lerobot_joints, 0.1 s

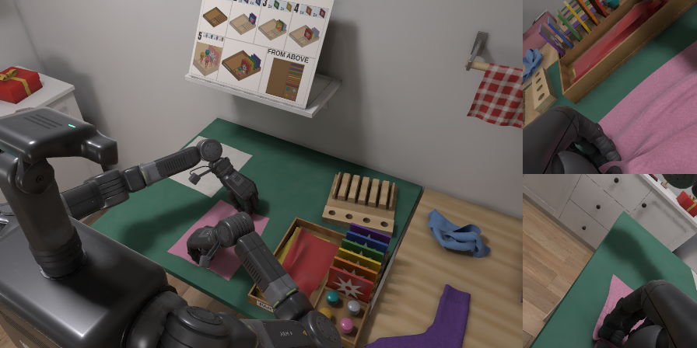R joints 44 23 -60 109 63 -69 -23, 347 45 14, 0 6 -100, 1 100 6, 2, tips 16 41 122, 21 58 124, 4 59 124, -12 56 122, -28 58 109. L joints 62 17 -55 59 87 -73 -64, 559 51 15, 0 -5 -100, 0 100 -5, 1, tips 16 -44 121, 21 -59 124, 4 -61 125, -12 -58 121, -27 -60 110. Torso joints 262. Base. Camera -147 -469 956, 63 40 -67, 51 -86 -3
{"right_j1.pos": 43.5, "right_j2.pos": 23.2, "right_j3.pos": -60.3, "right_j4.pos": 109.5, "right_j5.pos": 62.7, "right_j6.pos": -69.1, "right_j7.pos": -22.8, "right_grip.pos": 2, "right_thumb_x.pos": 15.8, "right_thumb_y.pos": 41.4, "right_thumb_z.pos": 121.9, "right_index_x.pos": 21.1, "right_index_y.pos": 57.8, "right_index_z.pos": 124.1, "right_middle_x.pos": 4.5, "right_middle_y.pos": 58.5, "right_middle_z.pos": 124.2, "right_ring_x.pos": -12.4, "right_ring_y.pos": 56.4, "right_ring_z.pos": 122.1, "right_little_x.pos": -27.7, "right_little_y.pos": 58.1, "right_little_z.pos": 109.3, "left_j1.pos": 62.2, "left_j2.pos": 17.5, "left_j3.pos": -55.0, "left_j4.pos": 58.8, "left_j5.pos": 87.2, "left_j6.pos": -73.3, "left_j7.pos": -63.8, "left_grip.pos": 1, "left_thumb_x.pos": 15.7, "left_thumb_y.pos": -44.3, "left_thumb_z.pos": 121.1, "left_index_x.pos": 20.6, "left_index_y.pos": -59.2, "left_index_z.pos": 124.1, "left_middle_x.pos": 4.2, "left_middle_y.pos": -61.5, "left_middle_z.pos": 124.7, "left_ring_x.pos": -12.3, "left_ring_y.pos": -58.1, "left_ring_z.pos": 121.4, "left_little_x.pos": -27.5, "left_little_y.pos": -60.1, "left_little_z.pos": 109.6, "t1.pos": 262.1, "forward.pos": 0.0, "left.pos": 0.0, "turn_left.pos": 0.0}

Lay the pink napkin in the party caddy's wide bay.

{"right_j1.pos": 43.5, "right_j2.pos": 23.2, "right_j3.pos": -60.3, "right_j4.pos": 109.5, "right_j5.pos": 62.7, "right_j6.pos": -69.0, "right_j7.pos": -22.8, "right_grip.pos": 7, "right_thumb_x.pos": 15.1, "right_thumb_y.pos": 37.3, "right_thumb_z.pos": 123.1, "right_index_x.pos": 21.2, "right_index_y.pos": 59.2, "right_index_z.pos": 125.0, "right_middle_x.pos": 4.5, "right_middle_y.pos": 59.0, "right_middle_z.pos": 125.0, "right_ring_x.pos": -12.5, "right_ring_y.pos": 56.3, "right_ring_z.pos": 122.1, "right_little_x.pos": -27.7, "right_little_y.pos": 57.1, "right_little_z.pos": 109.3, "left_j1.pos": 62.2, "left_j2.pos": 17.5, "left_j3.pos": -55.1, "left_j4.pos": 58.7, "left_j5.pos": 87.2, "left_j6.pos": -73.3, "left_j7.pos": -63.8, "left_grip.pos": 6, "left_thumb_x.pos": 15.7, "left_thumb_y.pos": -39.3, "left_thumb_z.pos": 123.1, "left_index_x.pos": 20.6, "left_index_y.pos": -59.2, "left_index_z.pos": 125.1, "left_middle_x.pos": 4.2, "left_middle_y.pos": -61.3, "left_middle_z.pos": 124.8, "left_ring_x.pos": -12.3, "left_ring_y.pos": -57.9, "left_ring_z.pos": 121.4, "left_little_x.pos": -27.4, "left_little_y.pos": -59.9, "left_little_z.pos": 109.6, "t1.pos": 262.1, "forward.pos": 0.0, "left.pos": 0.0, "turn_left.pos": 0.0}
